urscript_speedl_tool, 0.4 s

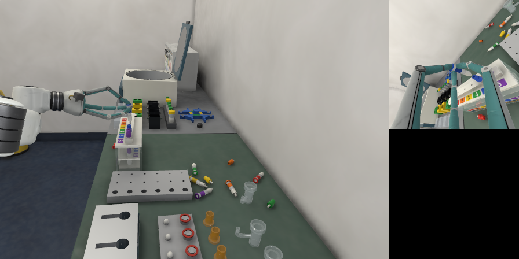R -216 304 850, 85 18 50, -15 98 -10, 11, tips 0 -10 198, 11 6 199, -11 6 199. Base. Camera 541, 3 40 91, 100 -8 0

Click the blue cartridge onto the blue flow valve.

speedl(in_tool([0.002, 0.001, -0.001, -0.11, 0.00, 0.05]), a=5)
rq_move(255)
set_thumb([0.000, 0.000, 0.000])
set_index([-0.004, 0.001, 0.000])
set_middle([0.000, 0.000, 0.000])
set_base([0.000, 0.000, 0.000])
